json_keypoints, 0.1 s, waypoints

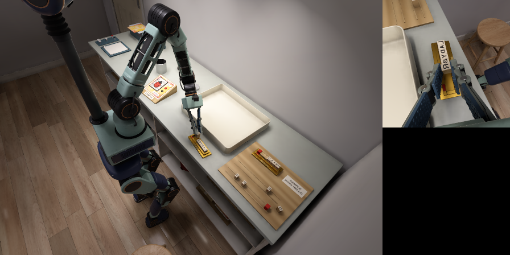R 336 -119 891, -20 -66 -72, -98 8 20, 19. Base. Camera -96 -673 1714, 38 54 -75, 83 -55 3
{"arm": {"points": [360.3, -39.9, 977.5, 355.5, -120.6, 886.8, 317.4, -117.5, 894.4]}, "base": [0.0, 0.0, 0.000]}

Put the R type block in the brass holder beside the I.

{"arm": {"points": [359.4, -39.9, 965.4, 351.7, -120.1, 875.1, 321.1, -117.8, 881.1]}, "base": [0.0, -0.5, 0.000]}
